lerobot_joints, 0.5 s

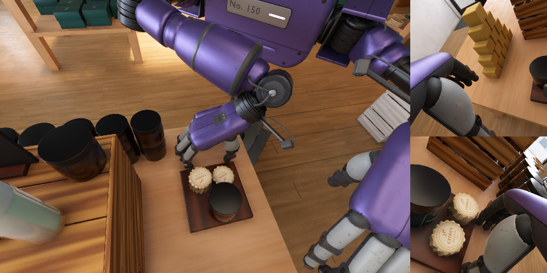R joints 105 -10 -99 83 79 -110 137, 677 120 30, -3 -2 -100, 65 -76 0, 111, tips 25 13 218, 36 150 219, 7 151 219, -22 152 213, -47 152 192. L joints 78 58 -43 114 65 -98 43, 747 451 210, 0 1 -100, -100 0 0, 168, tips 26 19 216, 37 -183 218, 7 -183 219, -22 -184 213, -49 -181 180. Torso joints 401. Camera 987 259 631, -53 -27 -81, -53 85 5
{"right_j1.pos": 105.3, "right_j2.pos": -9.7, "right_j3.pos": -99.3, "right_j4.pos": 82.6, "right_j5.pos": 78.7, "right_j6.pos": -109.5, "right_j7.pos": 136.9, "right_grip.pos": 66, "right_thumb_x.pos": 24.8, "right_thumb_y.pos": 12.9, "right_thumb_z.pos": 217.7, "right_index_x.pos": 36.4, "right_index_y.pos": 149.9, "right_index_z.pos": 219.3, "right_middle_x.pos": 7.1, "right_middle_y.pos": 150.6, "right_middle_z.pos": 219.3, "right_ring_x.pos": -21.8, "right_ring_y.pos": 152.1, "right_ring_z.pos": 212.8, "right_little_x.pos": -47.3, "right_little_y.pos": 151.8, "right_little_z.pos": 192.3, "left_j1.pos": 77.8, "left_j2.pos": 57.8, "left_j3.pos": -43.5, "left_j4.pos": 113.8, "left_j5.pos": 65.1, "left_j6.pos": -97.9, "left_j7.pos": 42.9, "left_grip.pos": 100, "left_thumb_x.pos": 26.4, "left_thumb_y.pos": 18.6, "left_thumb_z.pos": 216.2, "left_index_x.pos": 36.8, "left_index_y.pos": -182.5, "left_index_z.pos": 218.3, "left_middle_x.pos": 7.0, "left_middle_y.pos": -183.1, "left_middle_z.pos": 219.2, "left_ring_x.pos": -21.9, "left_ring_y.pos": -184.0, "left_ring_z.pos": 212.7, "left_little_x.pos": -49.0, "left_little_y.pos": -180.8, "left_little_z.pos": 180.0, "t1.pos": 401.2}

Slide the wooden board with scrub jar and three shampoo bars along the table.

{"right_j1.pos": 102.6, "right_j2.pos": -14.4, "right_j3.pos": -98.6, "right_j4.pos": 68.9, "right_j5.pos": 72.4, "right_j6.pos": -107.1, "right_j7.pos": 128.6, "right_grip.pos": 65, "right_thumb_x.pos": 26.5, "right_thumb_y.pos": 14.8, "right_thumb_z.pos": 217.6, "right_index_x.pos": 37.2, "right_index_y.pos": 149.8, "right_index_z.pos": 219.3, "right_middle_x.pos": 7.1, "right_middle_y.pos": 150.9, "right_middle_z.pos": 219.3, "right_ring_x.pos": -21.8, "right_ring_y.pos": 152.0, "right_ring_z.pos": 212.8, "right_little_x.pos": -48.2, "right_little_y.pos": 156.2, "right_little_z.pos": 190.9, "left_j1.pos": 77.3, "left_j2.pos": 57.8, "left_j3.pos": -43.3, "left_j4.pos": 113.8, "left_j5.pos": 65.0, "left_j6.pos": -97.7, "left_j7.pos": 42.8, "left_grip.pos": 100, "left_thumb_x.pos": 26.4, "left_thumb_y.pos": 18.6, "left_thumb_z.pos": 216.2, "left_index_x.pos": 36.8, "left_index_y.pos": -182.5, "left_index_z.pos": 218.3, "left_middle_x.pos": 7.0, "left_middle_y.pos": -183.1, "left_middle_z.pos": 219.2, "left_ring_x.pos": -21.9, "left_ring_y.pos": -184.0, "left_ring_z.pos": 212.7, "left_little_x.pos": -49.0, "left_little_y.pos": -180.8, "left_little_z.pos": 180.0, "t1.pos": 403.6}
